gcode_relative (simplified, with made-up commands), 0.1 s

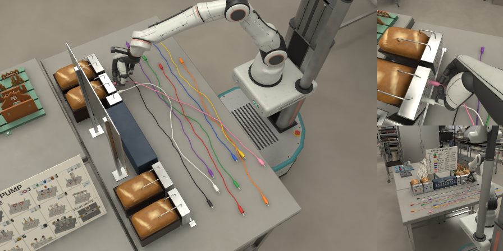R 739 -263 44, 46 37 -81, -5 -90 -44, 0, tips 21 53 154, 26 79 156, 9 62 100, -14 58 88, -31 56 80. Base. Camera 1070 840 1583, -29 -42 -86, -86 51 4

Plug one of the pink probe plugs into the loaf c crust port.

G91 G1 X-2.4 Y-0.1 Z-0.4
